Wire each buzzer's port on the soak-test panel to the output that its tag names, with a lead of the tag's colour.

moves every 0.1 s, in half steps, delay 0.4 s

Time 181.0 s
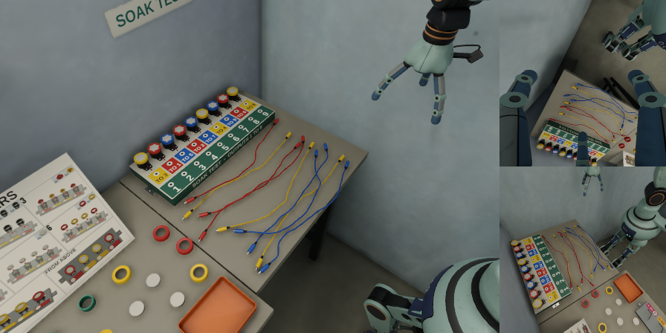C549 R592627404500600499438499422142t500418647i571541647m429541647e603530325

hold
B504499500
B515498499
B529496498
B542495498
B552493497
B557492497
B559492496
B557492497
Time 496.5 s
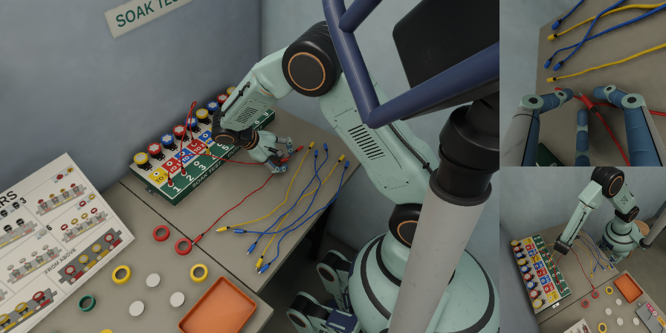C549 R521693417567572520432570478037t500475646i526513646m477512647e527581374

R501496503491500526500
R501494503491500533500
R502492501490500535500i503496498m503496498
R504488501490500537500i510493498m504495498
R504488501488500536500i507493498m503496499
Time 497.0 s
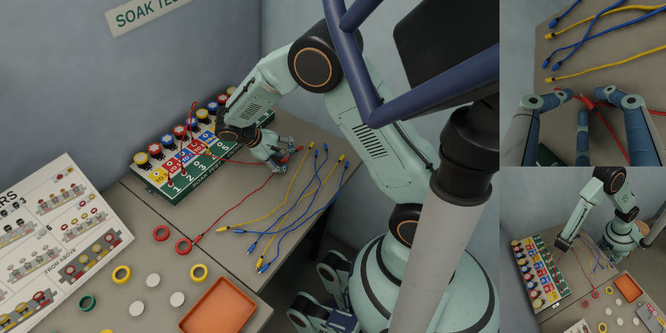C549 R522693417561577519427564477038t500475646i524514647m476514648e530578374

R502492501492500523500i501499499
Ri497502500
hold
hold
hold
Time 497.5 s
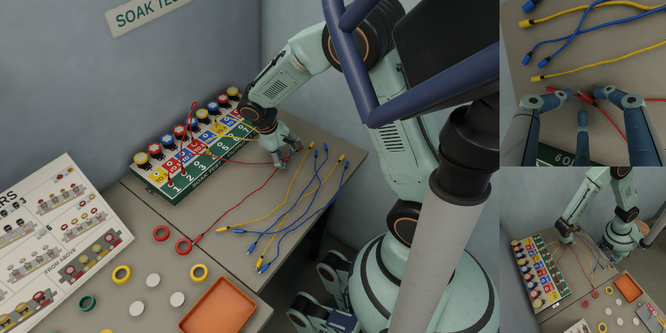C549 R522691417533594510410535472037t500475646i526511646m477513646e544568371

hold
R502498501496500511500
R502494501493500521500
R504492501492500525500
R503492503493500525500
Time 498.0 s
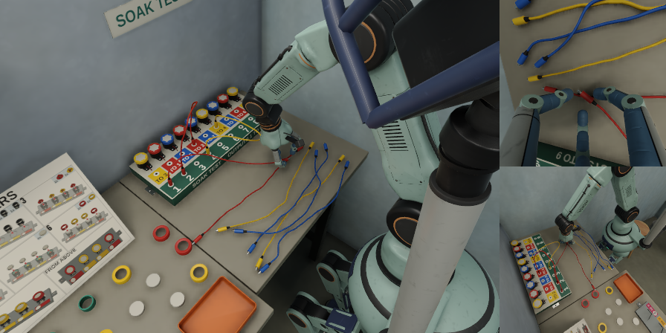C549 R521691417530595509409532472036t500475646i523513646m477513647e545567370

R504494501493500525500
R502494501492500523500
R502496501495500513500
hold
hold
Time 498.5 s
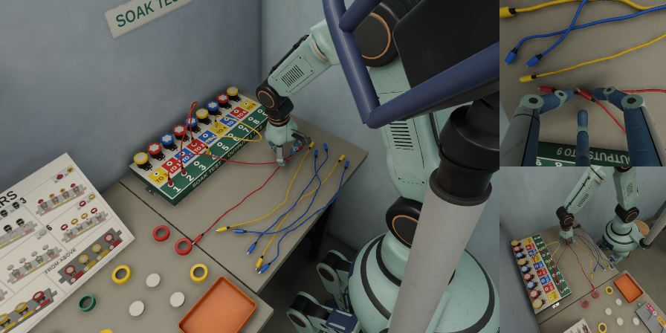C549 R521689418513599504405514471036t500475646i523513646m477513647e551563369

R500494500
R497486501
R493482508
R486480516
R486486516
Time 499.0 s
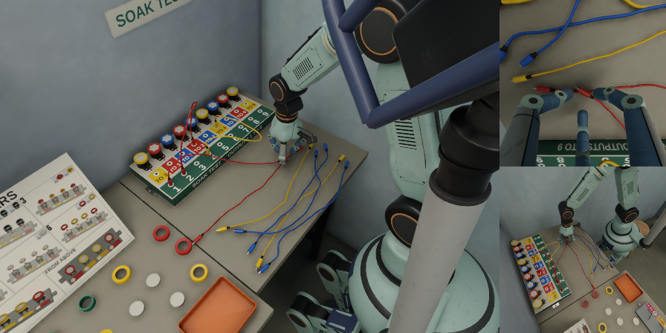C549 R521689418503600501404503471036t500475646i523513646m477513647e554562368

R487494513
R494500506
hold
hold
hold
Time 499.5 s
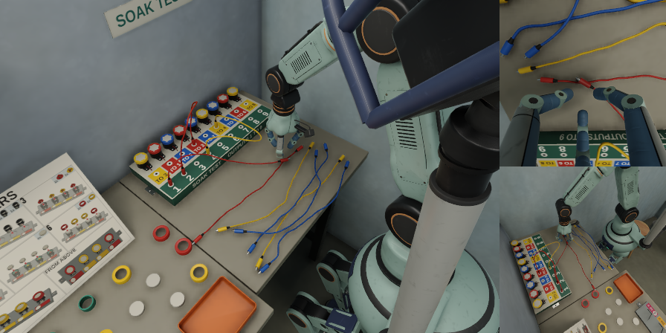C549 R519684420503600501404503471036t500475646i523513646m477513647e554562368

hold
Ri510506501m491505501
Ri513508503m488507502
Ri513508502m488507502
Ri512507501m488507501
Ri511506500m489506500
Ri510506499m490506499
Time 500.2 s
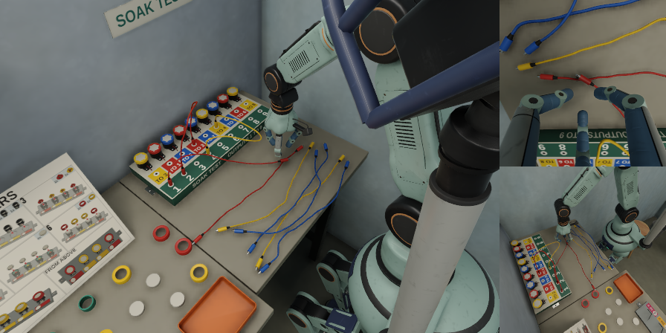C549 R518684421503600501404503471042t500475646i527516647m474515647e554562368

Ri510505499m490506499
Ri509505498m491505498
Rm493504498
Rm495503499
hold
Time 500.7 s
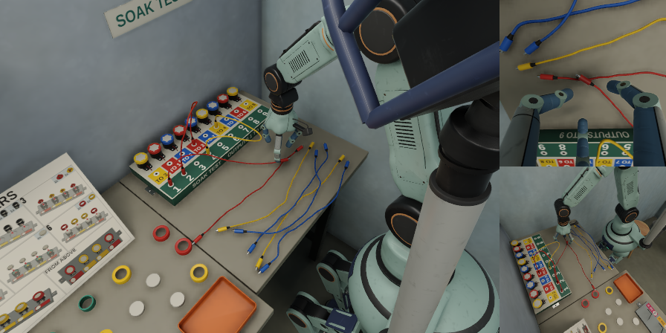C549 R518684421503600501404503471068t500475646i544526648m457525648e554562368

hold
Ri487492500m513492500
Ri487493500m513492500
Ri488493500m512493500
Ri490495500m510494500
Ri491495500m509495500
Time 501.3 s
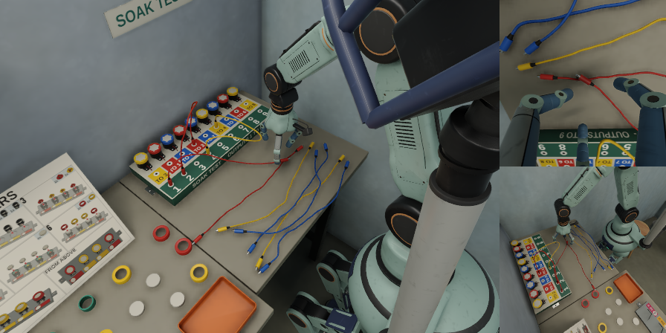C549 R518684421503600501404503471080t500475646i552530647m448530647e554562368

Ri491495500m509495500
Ri492495500m509495500
Ri492495500m509495500
Ri492495500m508496500
hold
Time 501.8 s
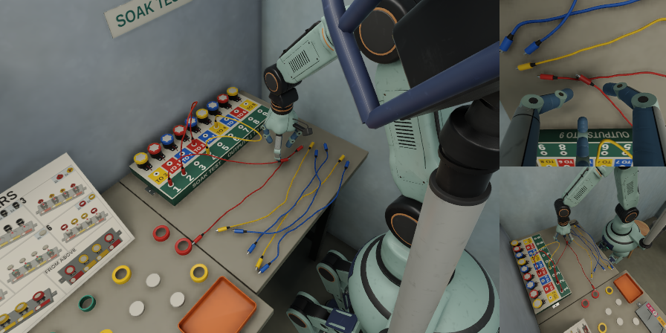C549 R518684421503600501404503471055t500475646i536521647m465520647e554562368

hold
hold
R503510492500496500500
R507522486500494500500
R508532482500494500500
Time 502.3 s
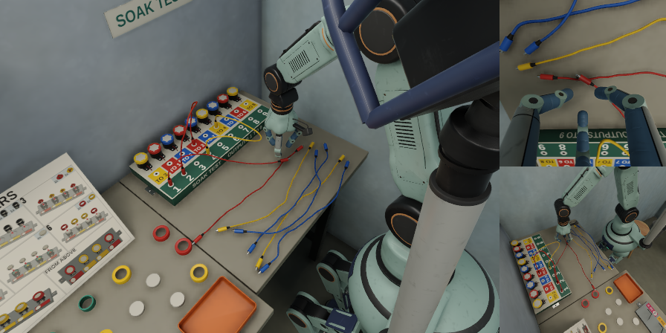C549 R518684421503600501404503471038t500475646i524514647m476514647e554562368

R508538484500494500500
R503530491
R501522496
hold
hold
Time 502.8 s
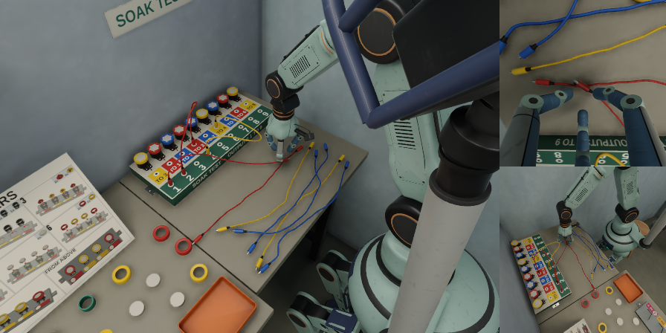C549 R520689418503600501406503467036t500475646i523513647m477513647e553563369

hold
hold
hold
Ri499500500m501499500
hold
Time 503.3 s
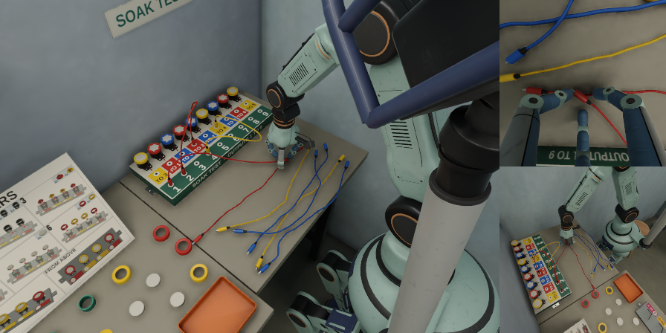C549 R520693417503600501406503466036t500475646i523513647m477513647e551564371

hold
Ri499499500
hold
Rm501500500
hold
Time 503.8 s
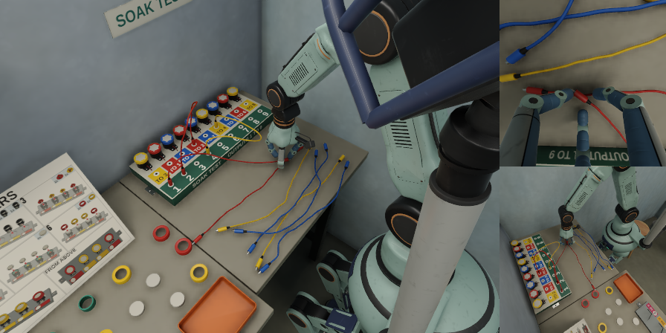C549 R520693417503600501406503466035t500475646i522513647m478513647e551564370

hold
Ri499500500m501499500
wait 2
R500510500i492495501m508495500
R500516500
R500512500i492495500m509495500
Rt500501501i491495499
Ri490494498
Rt500502501i491494498m502499499
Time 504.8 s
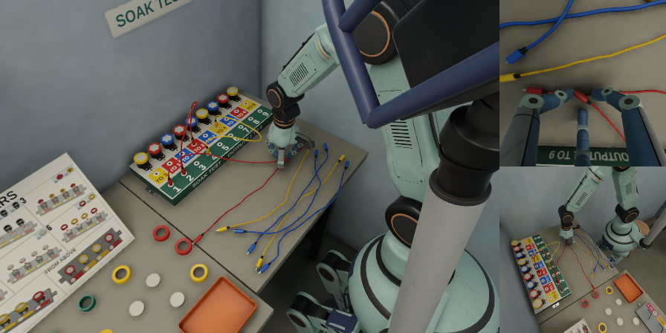C549 R520694417503600501406503466031t500475646i520512647m481511647e551564371

Rt500502500i490493497m504498499
Rt500503499i491494496m506498498
Rt500503498i492494495m509497497
Rt500504496i496496495m511498495
Rt500505496i499497497m513498494
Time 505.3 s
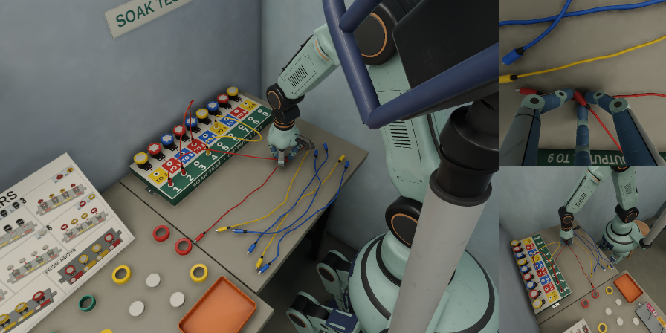C549 R520695417503600501406503466018t500475647i510506648m488506647e551565371

Rt500506496i500499497m514498493
R500504500502500494500
R499502497504500489500t500500502i498501500m499499500
R497500497507500479500t500500503i495500501m497498501
R495500496510500470500t500501504i491499500m495497502
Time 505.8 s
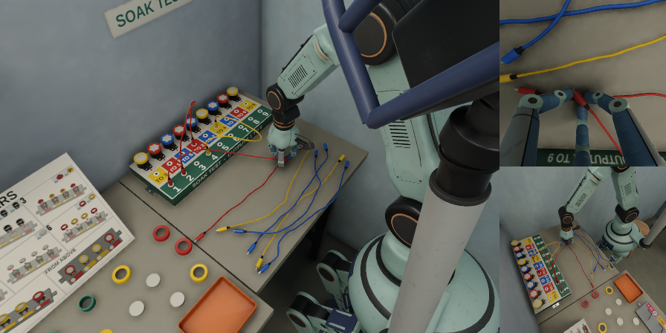C549 R520695417503600501406503466017t500475646i511505647m489506647e551565371

R494500498512500464500i490499500m497497502
R494502500515500463500t500504501i491499499m499497501
R494502500515500463500t500504498m503499499
R494502500515500463500
R494502500515500463500
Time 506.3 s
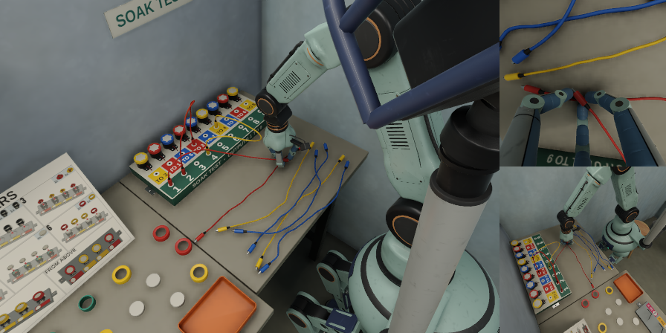C549 R520695417517598506408518466018t500474648i511506647m488506647e547566371

R494502498515500463500t500498496i510501500m510504496
R496502499513500462500t500496496i511499500m513506495
R496502499513500462500t500495496i512497500m515507494
R494502498514500465500t500499500i508498498m513505494
R492502497514500467500t500501502i499499497m506500497
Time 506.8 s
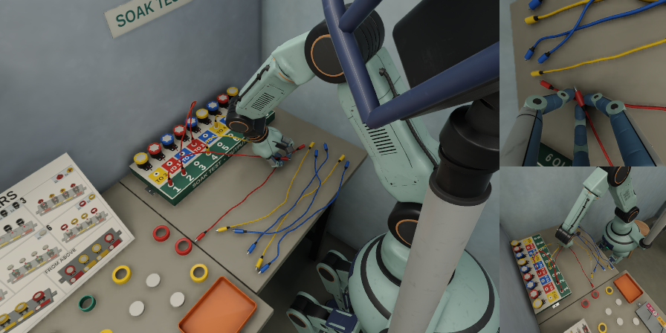C549 R519694417549585518420552471016t500477648i506506648m485504648e534574372

R496502499511500474500t500502503i491501496m497495501
R498502499506500483500
R501500498
R500500500501500498500
R500500500
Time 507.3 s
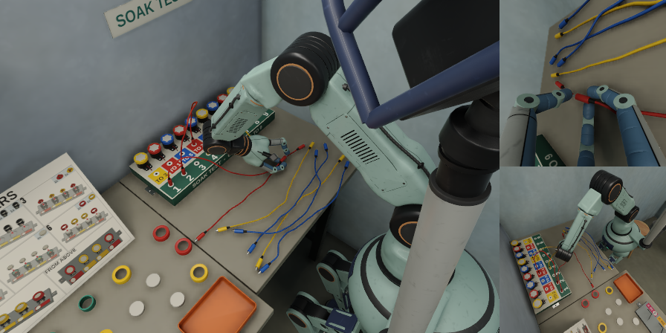C549 R519694417574561527442579479023t500474645i521504647m500512642e520587374

hold
hold
hold
hold
Rt500510500m495499502
